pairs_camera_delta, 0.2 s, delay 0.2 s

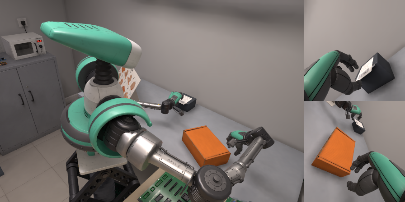R 381 226 928, 4 78 62, -17 -61 78, 30, tips 15 25 124, 24 69 125, 6 70 125, -10 40 66, -21 39 60. L 192 -2 1407, 23 21 95, -50 86 -7, 30, tips 15 -24 124, 24 -69 125, 6 -69 125, -10 -40 66, -21 -39 60. Base. Camera 843, 5 -84 -54

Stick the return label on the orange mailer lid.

R: position x=+0 y=+0 z=+0 grip=-1 thumb thumb_x=+0 thumb_y=+0 thumb_z=+0 index index_x=+0 index_y=+1 index_z=+0 middle middle_x=+0 middle_y=+0 middle_z=+0 ring ring_x=+0 ring_y=+0 ring_z=+0 little little_x=+0 little_y=+0 little_z=+0 | L: position x=+4 y=+9 z=+10 rotation rx=+0.0 ry=-0.1 rz=+0.1 grip=-2 thumb thumb_x=+0 thumb_y=-4 thumb_z=+0 index index_x=+0 index_y=+1 index_z=-1 middle middle_x=+0 middle_y=+1 middle_z=+0 ring ring_x=+0 ring_y=+0 ring_z=+0 little little_x=+0 little_y=+0 little_z=+0 | base forward=+0 left=+0 turn_left=+0.0
